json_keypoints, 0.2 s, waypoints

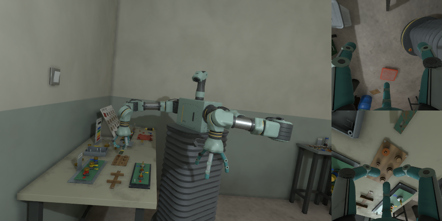R 512 -150 77, 0 1 -100, -88 47 0, 33, tips 0 -24 132, 21 12 132, -21 12 132. L 301 422 151, 0 0 -100, 7 -100 0, 142, tips 0 82 147, 71 -41 147, -71 -41 147. Base. Camera 954 973 488, -55 -83 -11, -83 54 11
{"right": {"points": [511.5, -150.3, 197.1, 534.9, -162.1, 77.1, 488.5, -137.3, 77.2], "thumb": [0.0, -24.2, 132.1], "index": [21.0, 11.9, 132.3], "middle": [-21.5, 11.8, 132.4]}, "left": {"points": [301.0, 422.7, 270.5, 307.1, 341.4, 150.8, 295.3, 503.1, 150.2], "thumb": [0.0, 82.0, 146.6], "index": [71.1, -41.1, 146.5], "middle": [-71.1, -41.0, 146.5]}, "base": [0.0, 0.0, 0.000]}

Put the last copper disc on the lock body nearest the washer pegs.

{"right": {"points": [517.1, -186.8, 176.4, 540.2, -198.4, 56.3, 493.8, -174.1, 56.5], "thumb": [0.0, -24.1, 132.1], "index": [21.1, 12.0, 132.2], "middle": [-21.2, 11.5, 132.3]}, "left": {"points": [301.2, 422.9, 270.4, 307.2, 341.6, 150.7, 295.5, 503.3, 150.1]}, "base": [0.0, -0.1, -0.001]}
